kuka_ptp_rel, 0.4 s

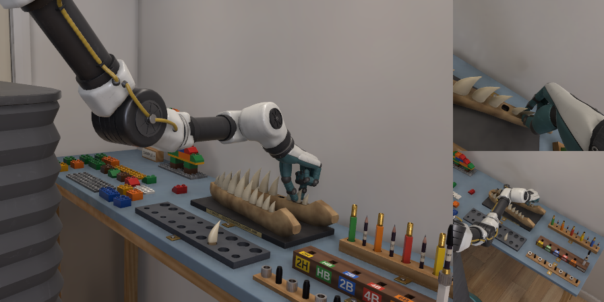R joints 33 3 54 -15 -45 25, 638 -297 872, 13 -5 -99, 94 -32 14, 0, tips 14 37 123, 16 55 125, 7 44 65, -10 42 58, -22 41 52. Torso joints 448. Base. Camera -357 -817 1195, 79 58 -20, 60 -80 4

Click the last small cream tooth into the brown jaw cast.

PTP_REL {A1 0.50, A2 0.00, A3 -0.05, A4 0.11, A5 -0.79, A6 -0.43}
SET_thumb({thumb_x -1.3, thumb_y -0.6, thumb_z -0.1})
